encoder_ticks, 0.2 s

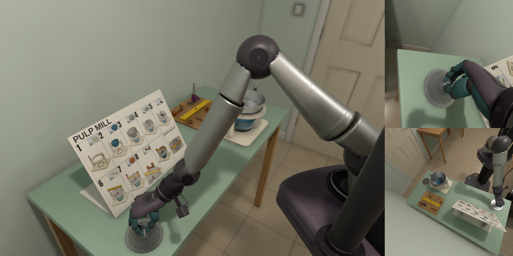R joints -50 57 21 100 -18 -14 -14, 227 536 30, 0 11 -99, 4 99 11, 5, tips 15 36 124, 23 57 125, 6 54 125, -10 40 65, -21 39 59. Torso joints 725. Base. Camera -265 530 719, 80 -23 -56, -27 -96 1
1484,2702,2288,3185,1845,1887,1890,5,15,36,124,23,57,125,6,54,125,-10,40,65,-21,39,59,725,0,0,2048

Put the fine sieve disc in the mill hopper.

1485,2699,2289,3186,1845,1889,1890,0,16,41,122,23,53,124,6,52,123,-10,40,63,-20,39,56,725,0,0,2048
